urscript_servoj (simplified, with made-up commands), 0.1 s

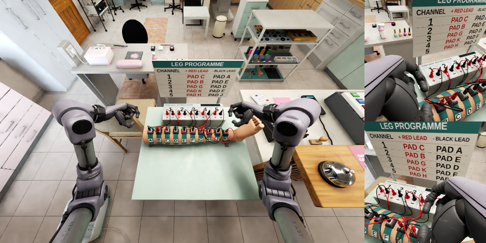R joints 28 22 126 55 -108 48, 499 -212 1113, -15 58 -80, 99 5 -16, 8, tips 16 30 109, 22 63 109, 5 43 74, -11 40 66, -27 38 60. L joints 27 21 123 57 -106 42, 501 206 1097, -19 -58 -80, -98 12 14, 9, tips 16 -30 108, 22 -63 109, 5 -44 74, -11 -40 66, -27 -38 59. Torso joints 794. Base. Head 0 60. Camera 227 0 1571, 50 0 -87, 0 -100 0
right: servoj([0.4963, 0.3849, 2.1906, 0.9651, -1.8809, 0.8322])
right: rq_move(232)
right: set_thumb([0.016, 0.030, 0.109])
right: set_index([0.022, 0.063, 0.109])
right: set_middle([0.005, 0.043, 0.074])
right: set_ring([-0.011, 0.040, 0.066])
right: set_little([-0.027, 0.038, 0.060])
left: servoj([0.4782, 0.3689, 2.1501, 0.9868, -1.8519, 0.7367])
left: rq_move(231)
left: set_thumb([0.016, -0.030, 0.108])
left: set_index([0.022, -0.063, 0.109])
left: set_middle([0.005, -0.044, 0.074])
left: set_ring([-0.011, -0.040, 0.066])
left: set_little([-0.027, -0.038, 0.059])
set_torso([0.794])
set_base([0.000, 0.000, 0.0000])
set_head([0.0016, 1.0477])

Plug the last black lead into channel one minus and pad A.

right: servoj([0.4968, 0.3836, 2.1894, 0.9647, -1.8820, 0.8312])
right: set_thumb([0.015, 0.030, 0.109])
right: set_index([0.023, 0.064, 0.110])
right: set_ring([-0.012, 0.040, 0.066])
right: set_little([-0.027, 0.038, 0.059])
left: servoj([0.4951, 0.3965, 2.1911, 0.9932, -1.8779, 0.8349])
left: set_thumb([0.016, -0.029, 0.108])
left: set_ring([-0.012, -0.040, 0.066])
set_head([0.0046, 1.0483])
